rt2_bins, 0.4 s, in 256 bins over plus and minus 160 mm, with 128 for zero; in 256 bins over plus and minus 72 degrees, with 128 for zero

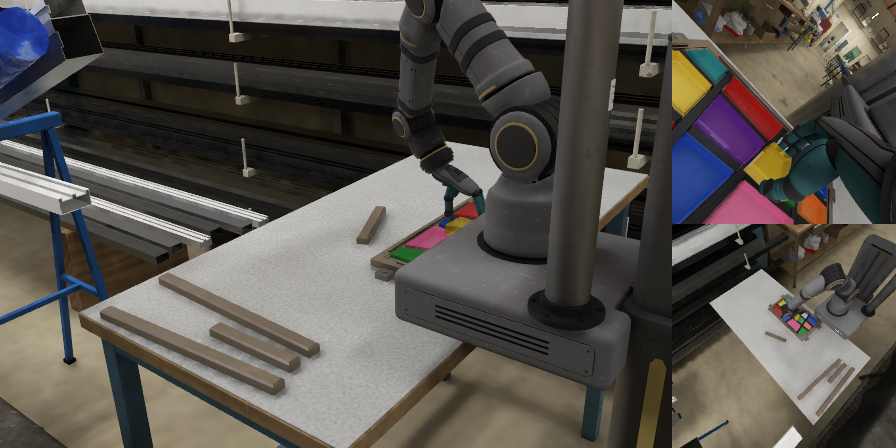R 270 -182 62, -1 0 -100, -100 2 1, 39, tips 13 12 105, 18 64 106, 4 65 106. Base. Camera -309 877 575, 59 -70 -39, -77 -63 -4

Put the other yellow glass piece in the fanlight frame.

0 125 129 129 128 128 128 178 128 128 128 128 128 128 128 128 128 76 148 128
